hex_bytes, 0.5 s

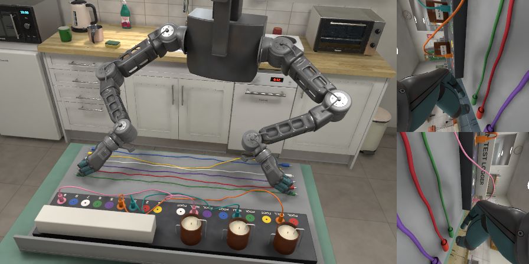R -418 849 905, -82 57 8, -10 0 -99, 10, tips 15 29 124, 15 65 125, 6 43 74, -10 40 66. L 365 849 834, 82 57 -7, 8 0 100, 10, tips 15 -29 124, 15 -65 125, 6 -43 74, -10 -40 66. Base. Camera 899, 2 59 81, 100 -3 0

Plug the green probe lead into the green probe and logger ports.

8907FD8728007F67FBE6780080080080080080080080080080080080088A7EE8718047E37FCE76800800800800800800800800800800800800800800800
